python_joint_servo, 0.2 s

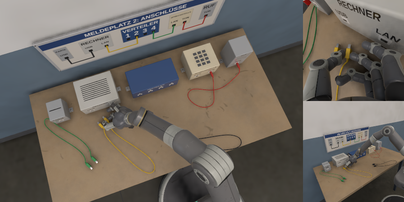R joints -3 40 14 99 61 22 14, 726 280 833, 42 53 -74, 44 -83 -35, 9, tips 0 -33 178, 30 30 178, 0 -1 170, -30 -25 119. Torso joints 644. Base. Camera 446 185 2025, 21 -12 -97, -46 -89 1
arm.servo_j([-0.048, 0.701, 0.247, 1.729, 1.067, 0.382, 0.248])
arm.gripper.move(0.009)
arm.move_thumb(0.000, -0.033, 0.178)
arm.move_index(0.030, 0.030, 0.178)
arm.move_middle(0.000, -0.001, 0.170)
arm.move_ring(-0.030, -0.025, 0.119)
torso.move(0.644)
base.move(0.000, 0.000, 0.000)

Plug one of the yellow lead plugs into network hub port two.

arm.servo_j([-0.051, 0.709, 0.241, 1.724, 1.061, 0.385, 0.254])
arm.gripper.move(0.000)
arm.move_thumb(0.000, -0.019, 0.179)
arm.move_index(0.030, 0.037, 0.180)
arm.move_middle(0.000, 0.001, 0.171)
arm.move_ring(-0.030, -0.025, 0.120)
